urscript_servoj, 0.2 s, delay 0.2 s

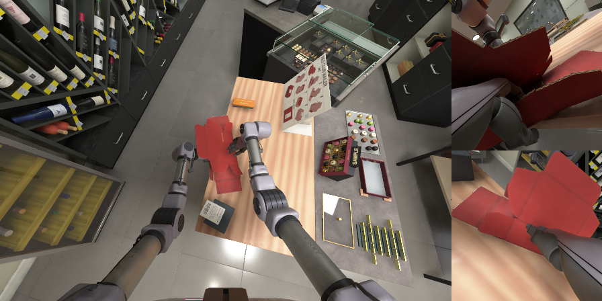R joints 35 -13 54 7 -85 -77, 565 -121 941, -3 -33 -95, 11 94 -33, 31, tips 55 104 74, 30 143 97, 5 157 98, -20 144 98, -44 122 85. L joints 23 -4 61 50 -71 -84, 536 67 889, 9 -28 -96, -27 92 -29, 40, tips 15 -19 124, 23 -75 125, 5 -74 125, -13 -74 122, -34 -75 110. Torso joints 639. Base. Head 0 66. Camera 220 0 1729, 41 0 -91, 0 -100 0
servoj([0.6186, -0.2288, 0.9433, 0.1171, -1.4921, -1.3384]) # right
rq_move(173) # right
set_thumb([0.055, 0.104, 0.074]) # right
set_index([0.030, 0.143, 0.097]) # right
set_middle([0.005, 0.157, 0.098]) # right
set_ring([-0.020, 0.144, 0.098]) # right
set_little([-0.044, 0.122, 0.085]) # right
servoj([0.4059, -0.0735, 1.0560, 0.8748, -1.2379, -1.4727]) # left
rq_move(148) # left
set_thumb([0.015, -0.019, 0.124]) # left
set_index([0.023, -0.075, 0.125]) # left
set_middle([0.005, -0.074, 0.125]) # left
set_ring([-0.013, -0.074, 0.122]) # left
set_little([-0.034, -0.075, 0.110]) # left
set_torso([0.639])
set_base([0.000, 0.000, 0.0000])
set_head([0.0006, 1.1527])

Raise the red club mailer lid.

servoj([0.6266, -0.2483, 0.8784, 0.0368, -1.4523, -1.2963]) # right
rq_move(213) # right
set_index([0.030, 0.143, 0.096]) # right
set_middle([0.005, 0.145, 0.110]) # right
set_little([-0.044, 0.122, 0.086]) # right
servoj([0.4068, -0.0816, 1.0418, 0.8488, -1.2390, -1.4694]) # left
rq_move(137) # left
set_thumb([0.015, -0.018, 0.124]) # left
set_middle([0.005, -0.082, 0.127]) # left
set_little([-0.034, -0.074, 0.110]) # left
set_torso([0.638])
set_base([0.000, 0.000, 0.0001])
set_head([-0.0006, 1.1528])
